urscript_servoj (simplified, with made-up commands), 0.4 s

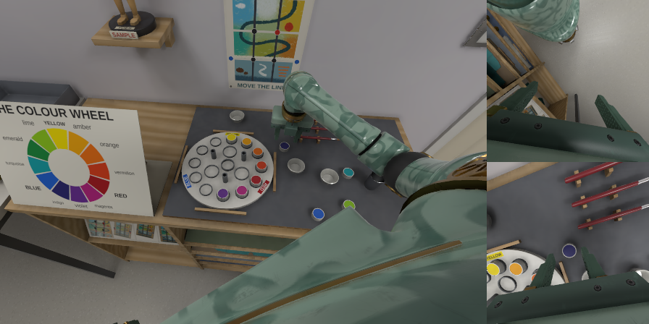R joints 20 40 -14 99 76 -119 -84, 447 -392 891, 13 -10 -99, -64 -77 -1, 50. L joints -24 14 -5 107 36 -85 43, 223 275 706, 10 -2 -99, -16 99 -4, 110. Torso joints 402. Base. Head -30 55. Camera 108 -37 1428, 50 -29 -82, -50 -87 0
right: servoj([0.3480, 0.6973, -0.2528, 1.7219, 1.3244, -2.0815, -1.4641])
right: rq_move(140)
left: servoj([-0.4186, 0.2494, -0.0816, 1.8754, 0.6208, -1.4914, 0.7493])
left: rq_move(0)
set_torso([0.402])
set_base([0.000, 0.000, 0.0000])
set_head([-0.5250, 0.9611])

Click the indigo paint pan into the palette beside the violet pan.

right: servoj([0.3375, 0.6847, -0.2575, 1.7017, 1.2855, -2.0426, -1.4924])
set_base([0.000, 0.000, -0.0003])
set_head([-0.5232, 0.9609])
